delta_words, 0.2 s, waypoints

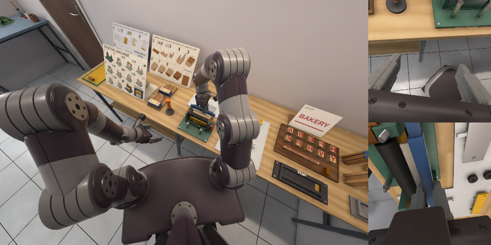R 133 623 456, 24 96 -14, 49 0 87, 15. L -165 617 296, 44 79 43, 71 -1 -70, 94. Base. Camera 748, 0 86 51, 100 0 0

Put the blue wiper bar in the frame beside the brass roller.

R down 20 tipaway 0 close 15 L right 0 B500500500
